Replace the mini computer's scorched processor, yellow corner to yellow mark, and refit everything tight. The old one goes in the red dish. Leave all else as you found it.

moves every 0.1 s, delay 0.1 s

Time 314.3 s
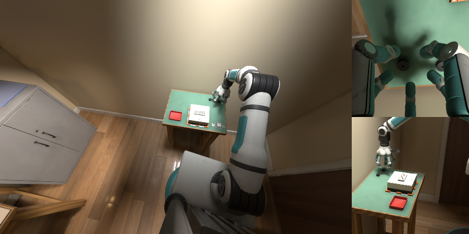C560 R590697402500600501465499594059t500462646i535489647m522530647r478530646l465489647e570577316

R462482467499471500500t500489500i511496500m507510500r493510500l488496500
R462483467499471500500t500491500i509497500m506508500r494508500l490497500
R462483468499471500500t500494500i506498500
R462483468500471501500m502503500
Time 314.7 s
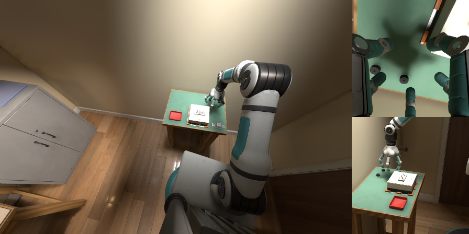C560 R572689387500600500427500568089t500447646i550484647m531542647r469542646l450484647e562562308

R462483467500471501500
R463484468500473500500
R465486470499477500500
R473493476499485501500
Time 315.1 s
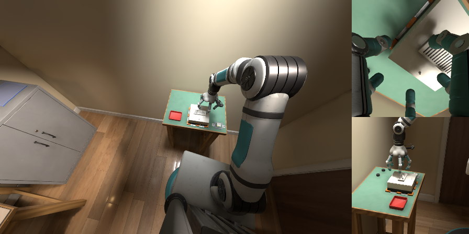C560 R556682374500600501405500532095t500444646i553483647m533545647r468545646l447483647e555551297

R482499483499493501500
R491501491
R497500497500500500500
hold
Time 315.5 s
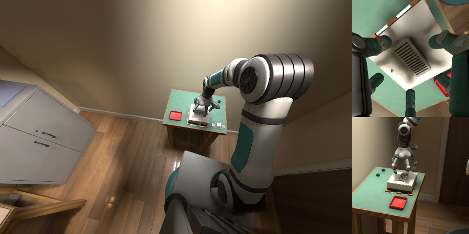C560 R547681366500600500402500518095t500444646i553483647m533545647r468545646l447483647e551547293

hold
R501505499
R500513499
R500518500
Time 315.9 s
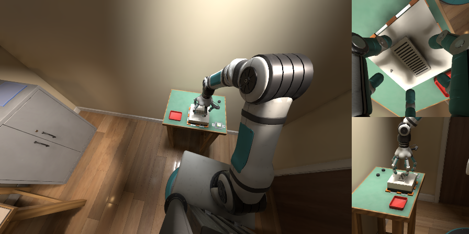C560 R547681366500600500402500518095t500444646i553483647m533545647r468545646l447483647e551548294

R500520500
R500517499
R500512498
hold
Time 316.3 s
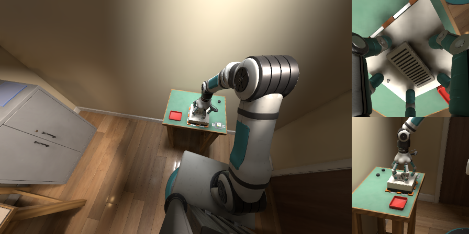C560 R547690366500600499402500518095t500444646i553483647m533545647r468545646l447483647e551551298

hold
hold
R501500499t500503500i497501500m498497500r502497500l503501500
Rt500507500i493502500m496494500r504494500l507502500
Rt500510500i490503500m494492500r506492500l510503500
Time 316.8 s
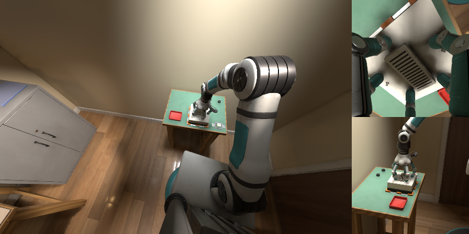C560 R547691367500600500402500518095t500445646i552483647m533545647r468545646l447483647e551552299

Rt500511500i489504500m493490500r507491500l511504500
R500500498t500511500i489504500m493490500r507490500l512504500
Rt500502500i488504500m499500500r507490500l512504500
Rt500499500i488504500m501501500r500501500l512504500
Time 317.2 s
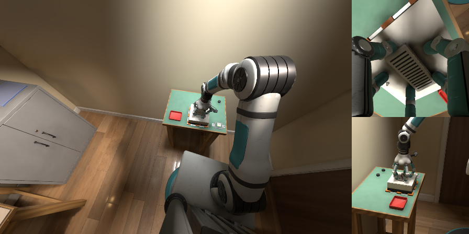C560 R547691367500600500402500518076t500454647i543486647m528538647r474537647l456486647e551552299

Ri488504500l511504500
Ri489504500l511504500
Ri489504500l511504500
Ri488504500l512504500
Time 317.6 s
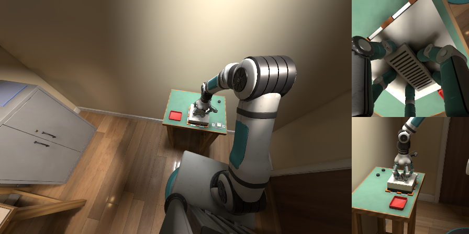C560 R547691367500600500402500518076t500453647i529491647m528537647r474535647l470490647e550552299

Rt500503499i496501498m497497499r503497499l503501498
Rt500509498i490503494m492491497r507491497l510502494
Rt500513497i483505490m488485495r512485495l517504490
Rt500514496i481506489m488485495r512484494l519505490
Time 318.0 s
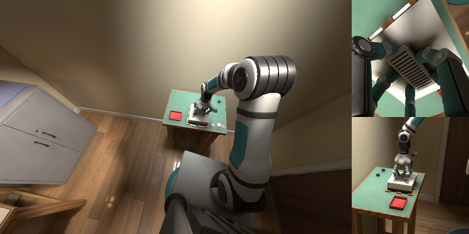C560 R547691367500600500402500518073t500454647i526492648m527536646r474535646l474492647e550552299

Ri481505490m489488495r512488495
Ri481504490m489492496
Ri481502491r512492496l518502491
Rl518501492
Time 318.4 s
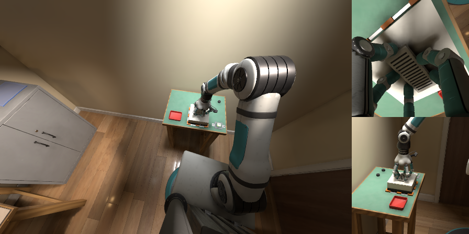C560 R547691366500600500402500518065t500457646i525494646m526530645r475530645l474494646e550552299

Ri482501492r513492496
hold
R500497499i482500492m488494497l519500492
R500493499
R501485499i480500491m488494496r514493495l520499491
R501475499
R500466500i480499491m487494496l519498491
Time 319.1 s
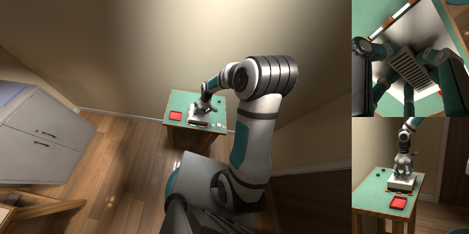C560 R547689366500600500402500518066t500457646i525494646m526531646r475530646l475494646e551551297

R499460501i481498492
R495463506500502500500
R489473514500505500500i481497492r515494496l519497492
R481488523500509500500
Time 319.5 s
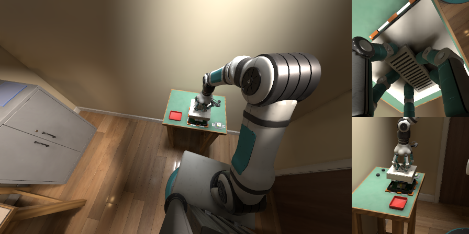C560 R546674368500600500402500519066t500457646i525493647m526531645r475530645l475493646e550545290

R475501530500511500500
R472511533500512501500m486495496r515494495l519496492
R472516533500513501500
R473519532500513500500t500512496i480496491m485495496r516494495
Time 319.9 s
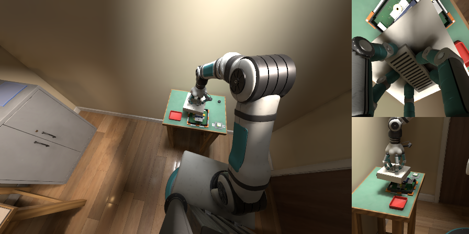C560 R536674380500600500406500534066t500457646i525493647m526531645r475530646l475493646e546551298

R474520531501513500500
R473520531501513500500
R474520532501513501500
R474520531501512501500t500513496m485496496r516495495l519495492
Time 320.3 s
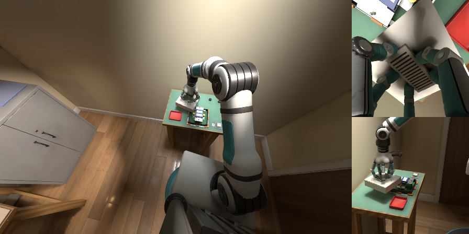C560 R524683394500600499414501551066t500457646i525492647m526531645r475530645l475493646e540565309

R476521529501511500500
R480519523501508500500
R487516514500504501500
R494509507501502501500
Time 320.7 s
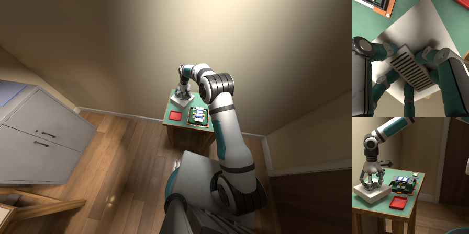C560 R513692406500600499423501564066t500457646i525492647m526531645r475530645l475492646e535581318

Rm484496496r517495495
hold
hold
hold
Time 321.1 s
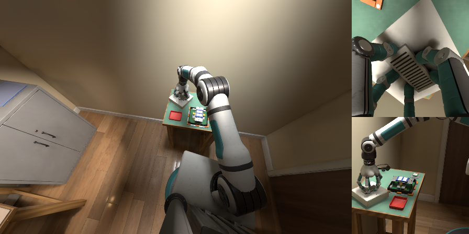C560 R512695408500600500424500565066t500457646i525492647m526531645r475530645l475492646e534585320

R501500499r518496495
R502501498
R502503498
R502503498m483497496
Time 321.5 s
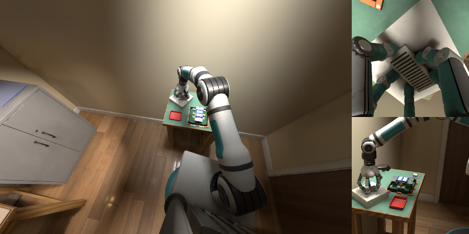C560 R512696408499600500424500565066t500457646i525492647m526531645r475530645l475492646e534585320

R501503499
R501503499
hold
hold
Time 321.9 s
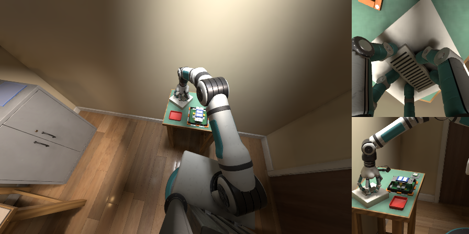C560 R512698408499600500424500565066t500457646i525492647m526531646r475530645l475492646e534586320

Rm482497495
R500499499
hold
Rt500506499i490500497m493496498r507496498l509499497
R501499498t500499500i499500500m500499500r501500500l501500500
Ri501500500m500501500r500501500l499500500
Ri501499500m500501500r500501500
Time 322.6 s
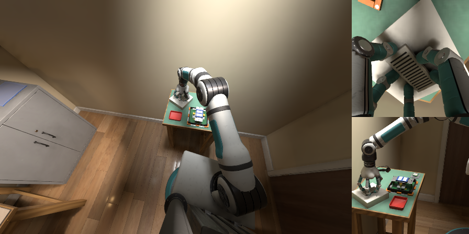C560 R512698408500600500424500565067t500456646i526493647m526531646r474530646l474493647e534587320

Rt500499500m500502500r500501500l499499500
R500498499i501499500r500501500l499498500
Rt500495500i505497500m502505500r498505500l495497500
Rt500491500i513494499m504510500r496510500l487494499
R501498499t500488500i517493499m506514500r494514500l483493499
Rt500488501i520493500m506512501r494512501l480493500
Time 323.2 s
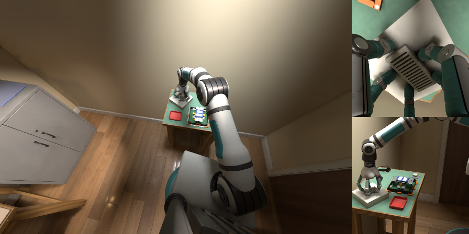C560 R512698408499600500424500565082t500448646i534489646m530538646r471537646l466489646e534586320

Rt500493500i517494500m503506500r497506500l484495500
Rt500498500r499502500
R500494499t500499500i507498500m500501500r499501500l493498500
R500487498t500495500i507498500m503504500r497504500l493497500
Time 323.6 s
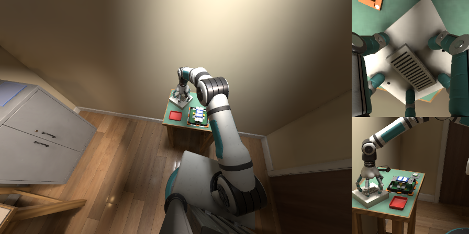C560 R512697408499600500424500565100t500440646i552483646m534546646r467545646l448483646e534586320

R504482494500501500500t500492500i509497500m505507500r495507500l491497500
R510482485500504500500t500489500i510497500m506509500r494509500l490496500
R519484475500512500500i508497500r495507500l491497500
R526487464500523500500t500496500i505498500m503504500r497505500
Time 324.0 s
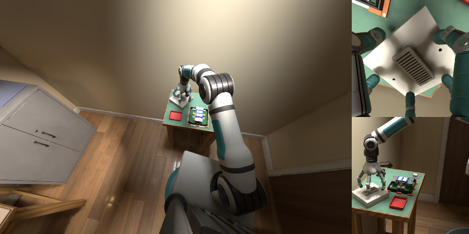C560 R514692405499600500426500567114t500432646i560480647m538552646r463551647l440480646e535580318

R531490457500530500500t500501500
R532491454500533500500l499500500
R533491454499533499500t500502500
R533492455499533499500
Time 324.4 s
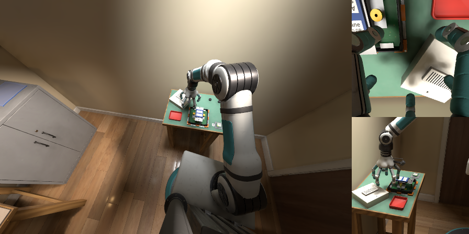C560 R528687387499600501464499593123t500430646i565479647m540556646r460556647l434479646e541563308

R532493456499532500500t500501500
R531493456500531500500
R527496462500524500500
R520501472499514500500
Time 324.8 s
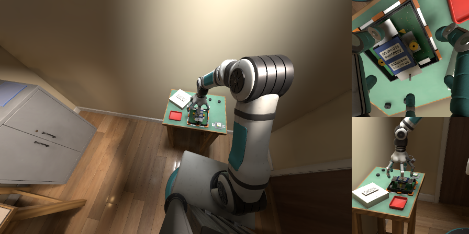C560 R541684369500600501509499600122t500431646i565479647m540556646r460556647l434479646e547551297

R512504484499506500500
hold
R501500498
hold
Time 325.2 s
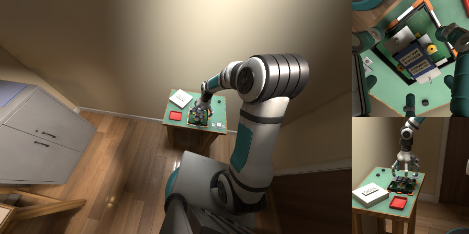C560 R545686363500600500518500598122t500431646i565479647m540556646r460556647l434479646e550548294

hold
R500505498
R499513499
R499518499
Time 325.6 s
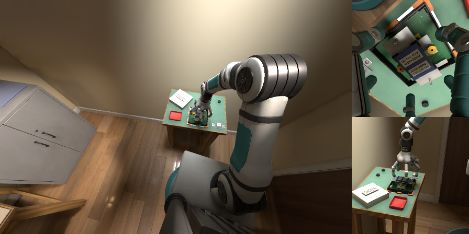C560 R545687363500600500518500598122t500431646i565479647m540556646r460556647l434479646e550548295

R499519499
R500516498
R500512499
hold
